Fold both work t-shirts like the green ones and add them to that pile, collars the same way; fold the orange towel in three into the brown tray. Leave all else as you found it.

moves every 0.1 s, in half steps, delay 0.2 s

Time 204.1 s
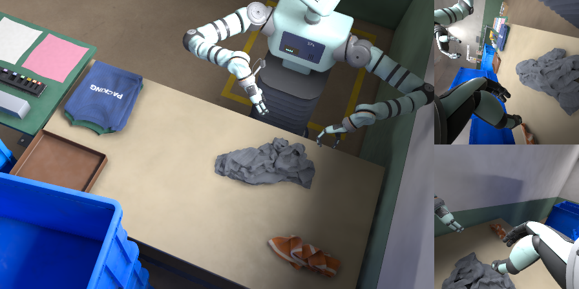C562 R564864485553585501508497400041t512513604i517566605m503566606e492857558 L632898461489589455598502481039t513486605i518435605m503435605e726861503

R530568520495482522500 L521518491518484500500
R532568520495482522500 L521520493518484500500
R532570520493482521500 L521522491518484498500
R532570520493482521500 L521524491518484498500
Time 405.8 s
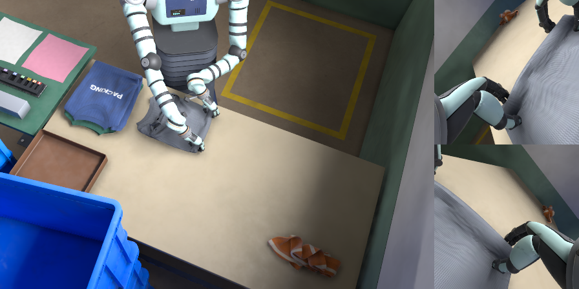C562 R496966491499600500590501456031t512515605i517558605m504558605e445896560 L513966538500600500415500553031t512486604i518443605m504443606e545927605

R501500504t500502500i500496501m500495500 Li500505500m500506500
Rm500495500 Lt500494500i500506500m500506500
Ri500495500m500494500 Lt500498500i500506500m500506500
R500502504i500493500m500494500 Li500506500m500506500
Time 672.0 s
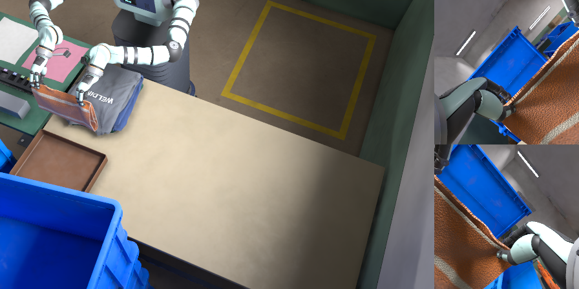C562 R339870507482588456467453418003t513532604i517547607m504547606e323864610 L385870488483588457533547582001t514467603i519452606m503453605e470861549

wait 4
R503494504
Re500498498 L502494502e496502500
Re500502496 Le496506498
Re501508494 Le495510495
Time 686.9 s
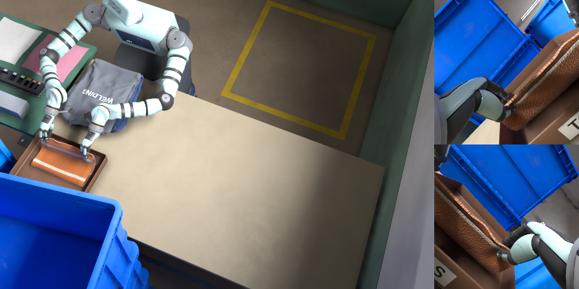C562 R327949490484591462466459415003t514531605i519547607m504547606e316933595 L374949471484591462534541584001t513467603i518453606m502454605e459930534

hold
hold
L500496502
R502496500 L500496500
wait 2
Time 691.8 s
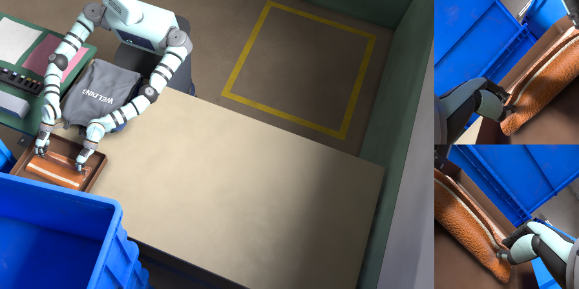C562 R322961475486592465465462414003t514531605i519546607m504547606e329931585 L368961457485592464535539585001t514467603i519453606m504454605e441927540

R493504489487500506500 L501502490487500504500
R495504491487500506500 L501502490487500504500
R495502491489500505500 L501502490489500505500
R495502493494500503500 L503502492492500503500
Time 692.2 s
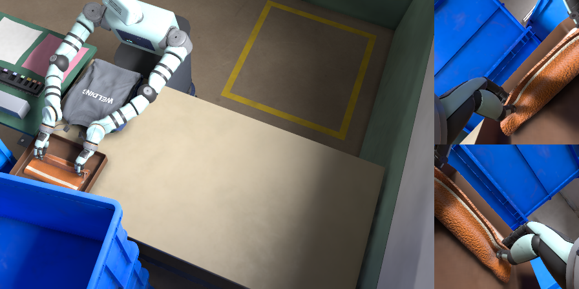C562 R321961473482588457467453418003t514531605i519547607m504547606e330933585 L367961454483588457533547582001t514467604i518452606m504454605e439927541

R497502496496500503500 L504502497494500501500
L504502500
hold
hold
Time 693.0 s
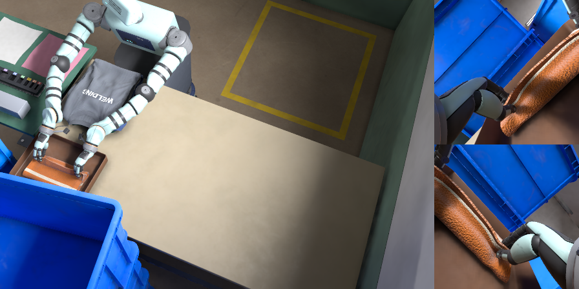C562 R320961471481586453468449420003t514532605i519547607m504547606e331933584 L367960451481586452532552579001t514466604i518452606m504454605e437928542

R504474513 L510474513502500500500
R506476517502500498500 L510474517504500499500
R506482517504500499500 L510482519504500499500i498523489
R508488517504500499500 L510490519504500499500t503473486
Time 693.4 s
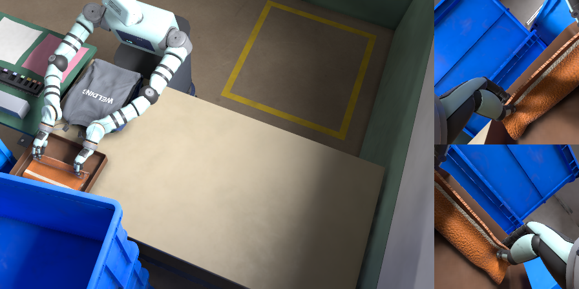C562 R320956472481587454467450420003t514532605i519547607m504547606e328932586 L368956453482587454532549581001t514467604i518452606m504454606e442927539

R509494521506500497500e491494505 L511494522506500497500e513496494
R511496526506500497500 L513496526508500497500m501511494
R511496528508500497500 L513496528510500497500
R511498528511500495500 L513498528510500497500
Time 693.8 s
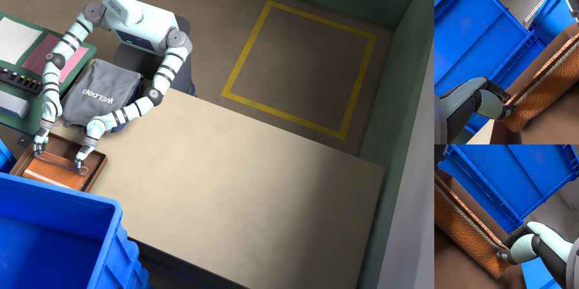C562 R322955476483589457466454418003t514531605i519547607m504547606e325931587 L369955457483589457533546583001t514467604i518452606m504454605e446927537

R511502524511500495500m500488494 L511502526511500495500
R510506519511500495500 L510506519511500495500
R506510517511500495500 L508510517511500495500
R504512515508500497500t503531484 L508512515509500495500
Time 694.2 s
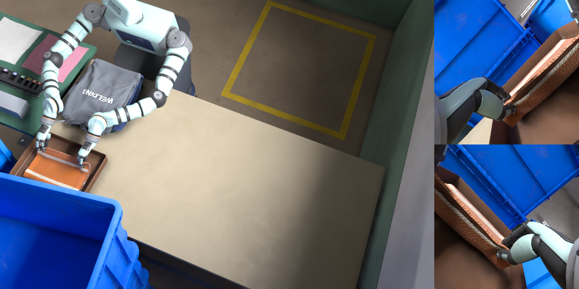C562 R324956481486593465465462414003t514531605i518546607m502546606e322932590 L371956462486593465534537586001t514467604i518453606m505454605e451927535

R505510511506500497500 L507510511506500497500
R505508509506500499500 L505508509506500499500
hold
hold
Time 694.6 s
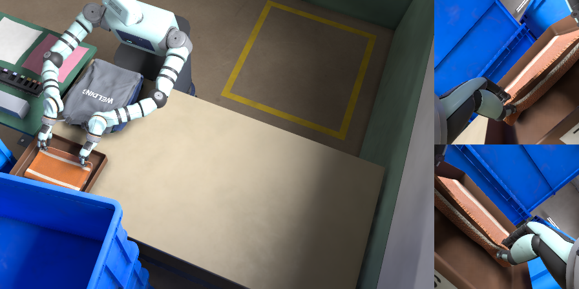C562 R325959483488595470464468413003t513531605i518546607m502546606e322932590 L372958464488595470535532588001t514467604i518453606m505454605e451928535

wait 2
R501498504500500498500t503528487i497479490m502491495 Lt502476488i498520490m499508495
Rt501512494i499494497m502501497 Lt500491495i499507496m499499498
Rt499493499i499509499m502511499 L503498504t499509500i500490500m498489500
R501496504502500500500t499486500i499515500m501513500 L503498504502500498500t498516501i499485500m499488500
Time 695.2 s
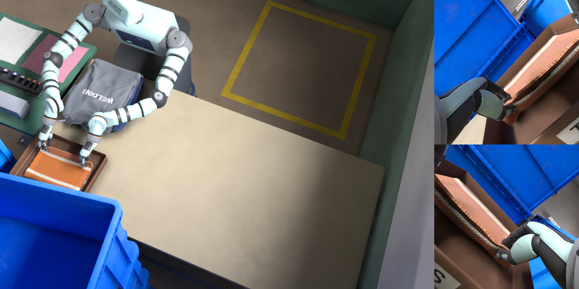C562 R325959484489595471464469412003t514531605i519546607m502546606e322932590 L372959465488595471535531588001t514467604i518453606m505454605e451928535

R503496506t499485500i499517499m501514500 Lt498518501i499485499m499486500
R503496504502500500500i500511499m500508500 L501496506t499511501i500492499m499492500
R503496504t500496500i500503499m500503500 Lt500504500i500498499m500497500
R503496504502498498500 L503498506502502498500
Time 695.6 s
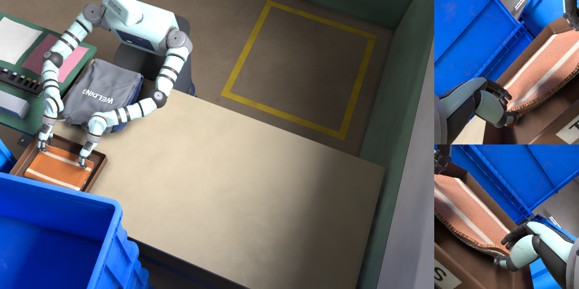C562 R325959484489595472464470412030t513519604i518561606m504561605e322932590 L372959465489595472535530589030t512482604i517439605m504440605e451928536

Rt500501500i500498500
R501496506
R503496506502500500500 L501496504
L503496506502500500500
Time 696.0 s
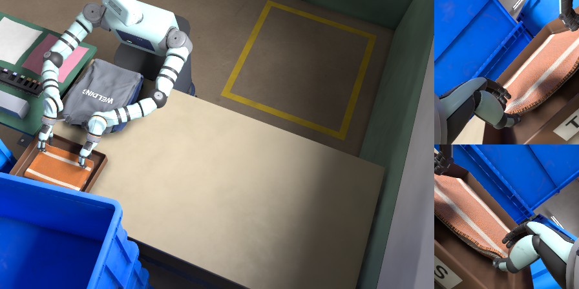C562 R325959485490596473464471411033t512517604i518562605m503562605e322932590 L372959466490596473536529589033t512483604i518438605m504439605e451928535

R503496504
hold
hold
hold
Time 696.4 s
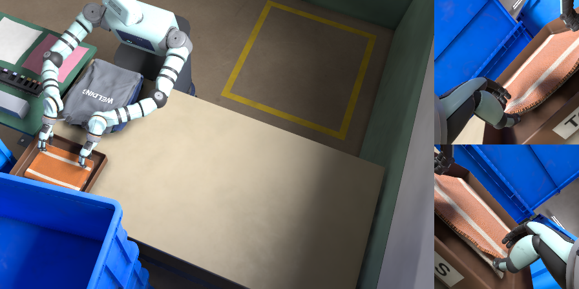C562 R326959485490596474464472411032t513517604i518561605m503562605e322932590 L373959466490596474536528589033t512483604i518438605m504439605e451928535

R503494506502500498500 L503494506
R505490509 L505490511
R505486511 L506488513502500498500
R506484515 L506484515
R508480515502500500500 L506480517
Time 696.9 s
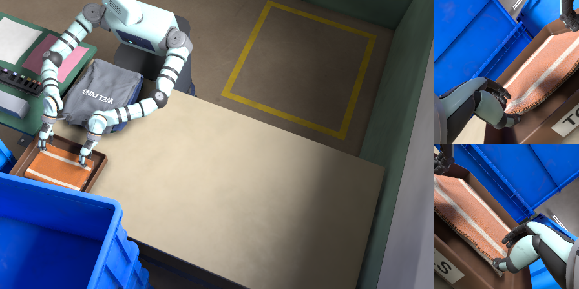C562 R326958486491596475464473411032t513517604i518561605m503562605e321932591 L373958467490596475536527589033t512483604i518438605m504439605e452928535

R506478515 L506480517
R506478513502500500500 L506480513502500500500
R505478511502500498500 L507478511504500499500
R505476511502500498500 L505476511
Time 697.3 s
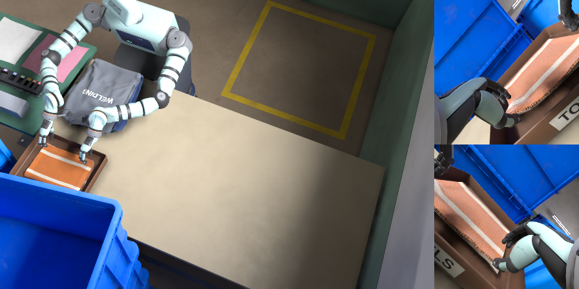C562 R327955489490597476464474410032t513517604i518561605m503562605e320931592 L374955470490596475536526589033t512483604i518438605m504439605e454927534

R505476511502500500500 L505476511
R505474509502500500500 L505474509502500498500
R503474506502500498500 L505474507
R503476506502500498500 L503476506502500500500
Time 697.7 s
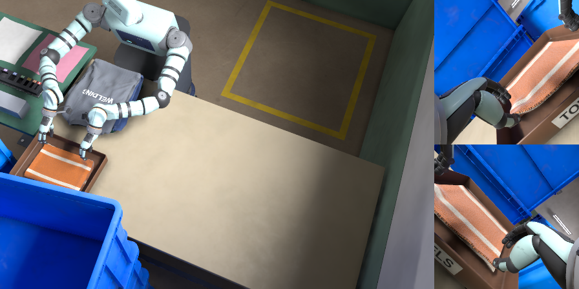C562 R328950491491597477464476410032t513517604i518561605m503562605e319929592 L375951472491597477537524590032t512483604i518438605m504439605e455926534

R501478504502500500500 L501478506502500500500
R501480504502500500500 L501480504e492484501
R501486504 L501486504
R502490502 L502490502
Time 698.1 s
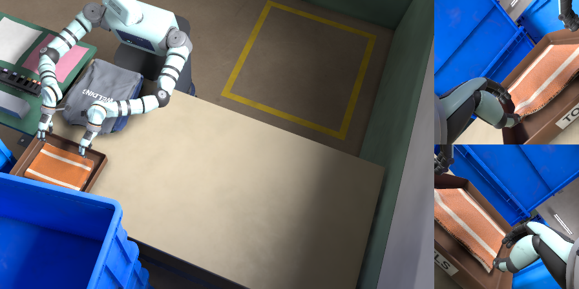C562 R328946491492597479464477410032t513517604i518561605m503562605e319927591 L375946473491597479537523590032t512483604i518438605m504439605e454923534

hold
hold
hold
L502498496
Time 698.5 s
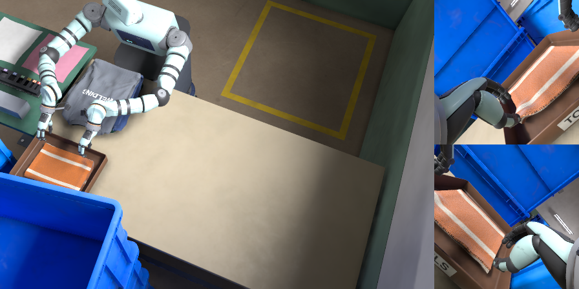C562 R328945491492598479464478410032t513517604i518561605m503562605e319926591 L375945472491597479537523590032t512483604i518438605m504439605e454922534

L503502488
L504506480
L503508474
L503510472
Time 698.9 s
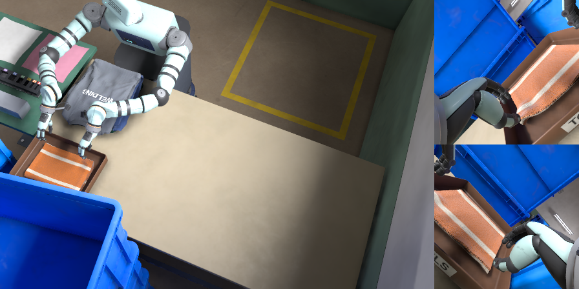C562 R328945491492597479464478410032t513517604i518561605m503562605e319926591 L375946470492597479537523590032t512483604i518438605m504439605e454922534

L503514474500500500500
L505516478
L506516485
L505520493500500500500
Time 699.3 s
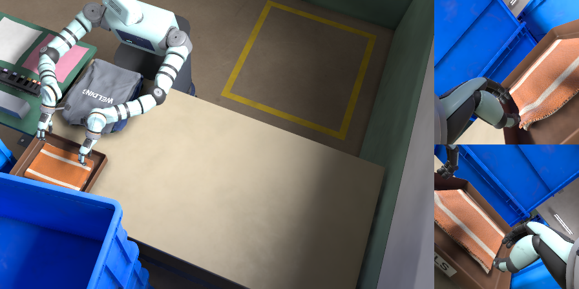C562 R328945491492598479464478410032t513517604i518561605m503562605e319926591 L375949464492598479537522590032t512483604i518438605m504439605e450921535

L504522499
L504524502
L506526503
L505526505
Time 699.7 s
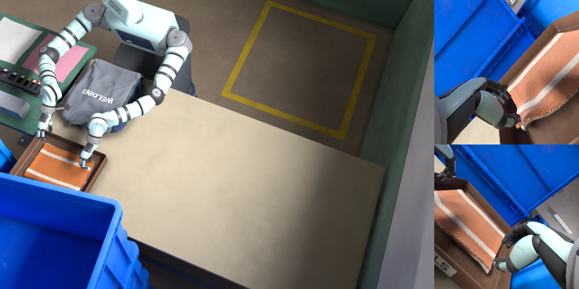C562 R328945491492598479464478410032t513517604i518561605m503562605e319926591 L376954461492598480537522590032t512483604i518438605m504439605e448923536

L503524504
L503520504
L503514504
hold
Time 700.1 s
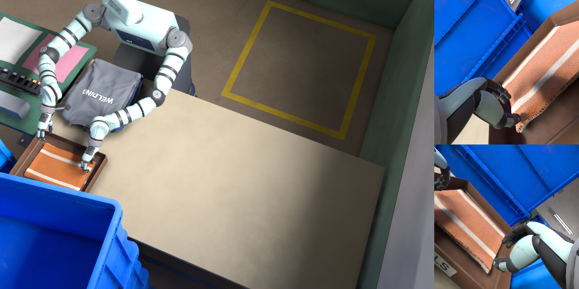C562 R328945491492598479464478410032t513517604i518561605m503562605e319926591 L376961461492598479537522590032t512483604i518438605m504439605e449926536

hold
Lt500499500
L503498504
hold
Rt500497500i500503500m500503500 L501496504t500503500i500497500m500497500
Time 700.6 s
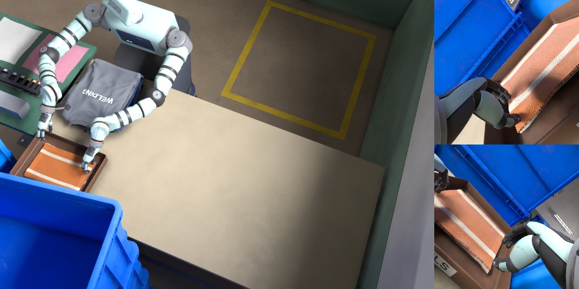C562 R328945491492598479464478410032t513517604i518561605m503562605e319926591 L376962461492598479537522590032t512483604i518438605m504439605e449927536

R501492504t500491500i500509500m500508500 L501488504t500510500i500492500m500491500
R501484506t500486500i500514500m500514500 L503480504t501518499i500487500m500486500
R499478508t500483500i500517500m500517500 L503470506t501525498i500483500m500483500
R499474508t500483500i500518500m500518500 L503462506t501518499i500482500m500482500
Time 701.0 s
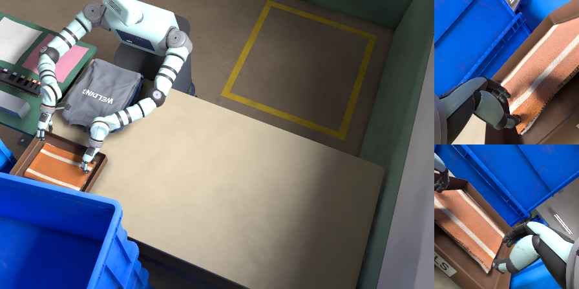C562 R328944491492598479464478410042t512513604i518566605m503567605e319926591 L376961462492598480537522590042t512488604i518433605m504433605e449927536

R499470508t500485499m500515500 L505456507t500513499i500486499m500485500
R499470510502498500500i500507499 L505450509
R499470510i500504499e498480498 L507448511502502500500t499502500
R497470510502496498500t500498499 L509450511502504500500i500498499e502474496
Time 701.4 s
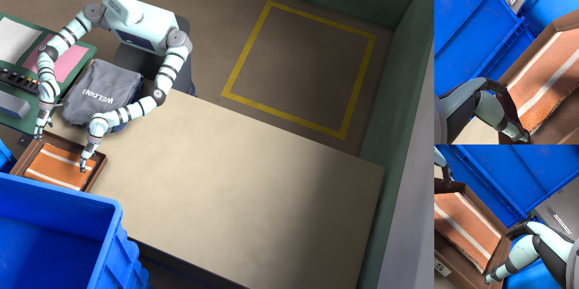C562 R327939493492598479464478409081t512493604i518586605m503587606e318923591 L376953462492598479537522590081t513510603i518412605m504413606e450924535

R495470509502496498500 L509450511502504498500e502472498
R497470510502496500500 L508448515502504498500
R497474508502496500500 L512452516502504498500
R495472507502496498500 L512448516502504500500
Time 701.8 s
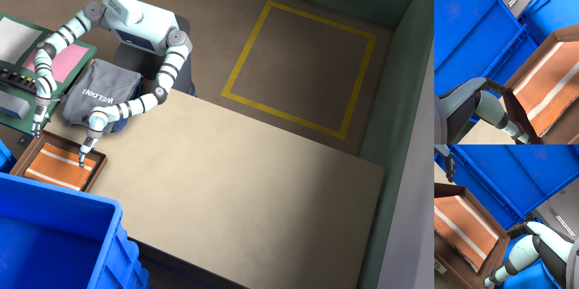C562 R326933495493598481467480408081t512490603i518590604m503589606e317919592 L378942465492598482540520590081t513511603i518414605m504411605e452918534

R495474509502496498500 L514450518502504500500
R495476509502496500500 L516452520502504498500
R497478508 L514458520502504498500
R497482506502498498500 L512464516
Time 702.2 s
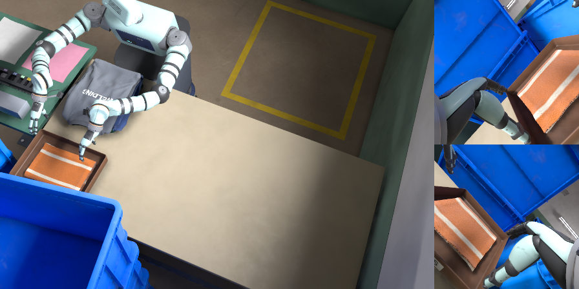C562 R325928496494598483469482407081t512489603i518590604m503589606e316917592 L380932467492598483542519589081t513511603i518414605m504411605e455915533

R497486506 L510472513502502500500
R498490504500498500500 L509478511
hold
R501496504
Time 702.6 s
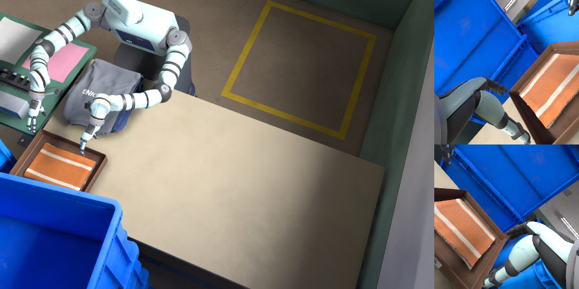C562 R324925496495599484471483406081t512490603i518590604m503589606e316915592 L382925470492598484544518588081t513511603i518414605m504411605e457912533

hold
hold
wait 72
R503492512 L511492511500502498500
R505488525502498500500 L522488521
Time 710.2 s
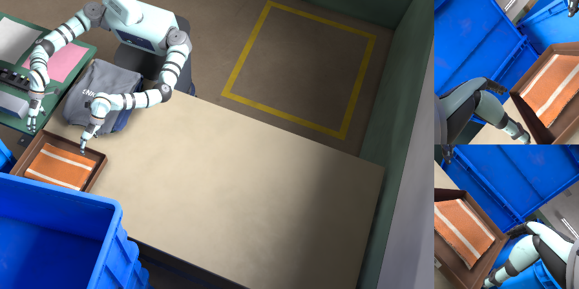C562 R324925497495599484471483406081t512490603i518590604m503589606e316915593 L382925471492598484544518588081t513511603i518414605m504411605e457911533

R506484537 L530482532502502500500
R507480545502498500500 L540480537502502500500
R506478549 L542480539502502498500
R504480549502498498500 L542480539504502499500e541492497
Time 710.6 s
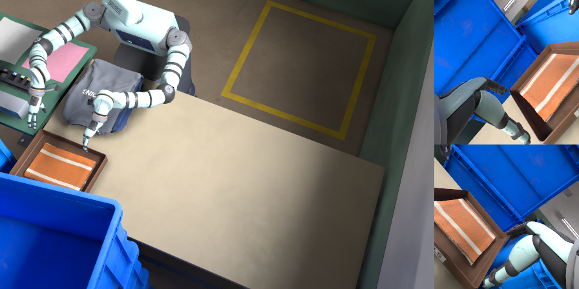C562 R324924501495599484472484406081t512490603i518590604m503589606e313915595 L386923474492599485545517588081t513511603i518414605m504411605e463912532

R504480549504498499500 L542480539504504499500
R504480547504498499500 L540480539
R505484539 L532482532502502498500
R505486529502498500500 L523486523
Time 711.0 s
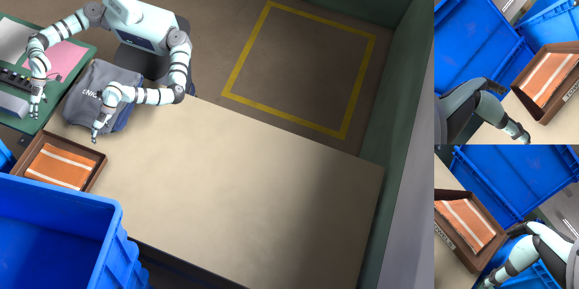C562 R325920512496599485473485405081t512490603i518590604m503589606e308913602 L395920483493599486547515587081t513511603i518414605m504411605e473911531

R502492514 L513492512
L505496505
hold
hold
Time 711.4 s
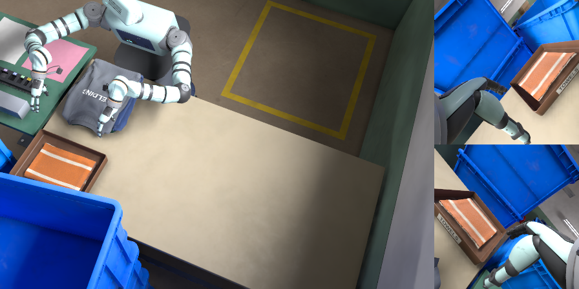C562 R326917518496599487474486404081t512490603i518590604m503589606e305912605 L400917487493599487548514586081t513511603i518414605m504411605e479910531

hold
R501496504
hold
R502496502
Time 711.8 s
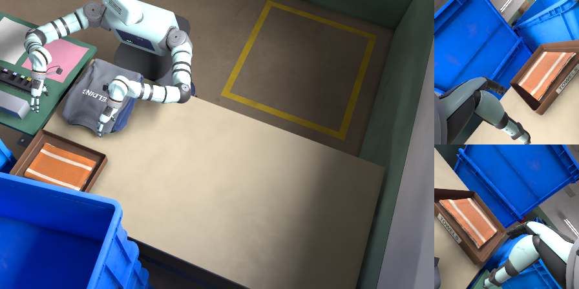C562 R326917517496599487474486404081t512490603i518590604m503589606e305912605 L400917487493599488548514587081t513511603i518414605m504411605e479910531

R502488502 L501488504
R501474504498500500500e506478503 L501476504e497480506
R503462506e509462509 L503462506e498462514
R503450508e515450510 L503450508e498452518
